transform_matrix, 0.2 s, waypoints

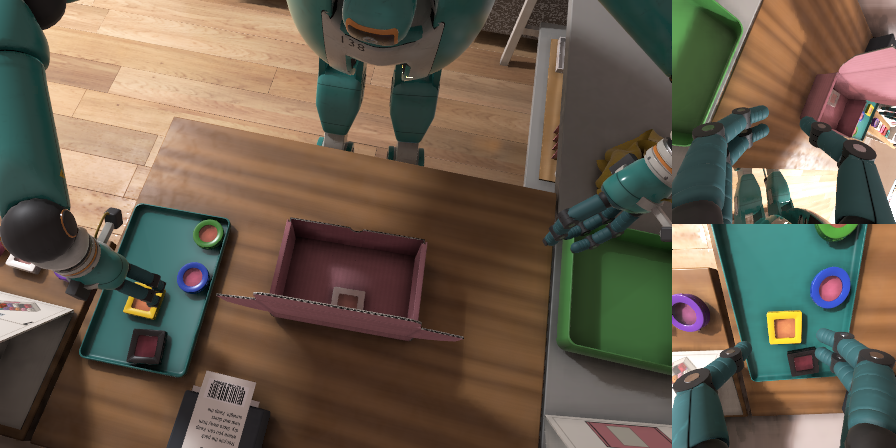R 596 -340 82, 0 1 -100, 7 100 1, 71, tips 0 -45 145, 12 43 147, -12 43 147. L 456 298 173, 31 -43 -85, 28 -81 52, 34, tips 0 26 146, 12 -25 146, -12 -24 147. Base. Camera 751 19 817, -39 -6 -92, -14 99 -1
right matrix: -0.997 0.073 0.004 0.596 0.073 0.997 0.014 -0.340 -0.003 0.014 -1.000 0.082; gripper: 0.071; thumb: 0.000 -0.045 0.145; index: 0.012 0.043 0.147; middle: -0.012 0.043 0.147
left matrix: 0.906 0.283 0.314 0.456 0.401 -0.808 -0.431 0.298 0.132 0.517 -0.846 0.173; gripper: 0.034; thumb: 0.000 0.026 0.146; index: 0.012 -0.025 0.146; middle: -0.012 -0.024 0.147
base: 0.000 0.000 0.000

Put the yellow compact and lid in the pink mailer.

right matrix: -0.997 0.082 0.003 0.596 0.082 0.997 0.015 -0.339 -0.002 0.015 -1.000 0.081; gripper: 0.072; thumb: 0.000 -0.046 0.145; middle: -0.012 0.044 0.147
left matrix: 0.906 0.283 0.313 0.457 0.401 -0.808 -0.431 0.298 0.131 0.516 -0.846 0.172; index: 0.012 -0.024 0.146; middle: -0.012 -0.025 0.146
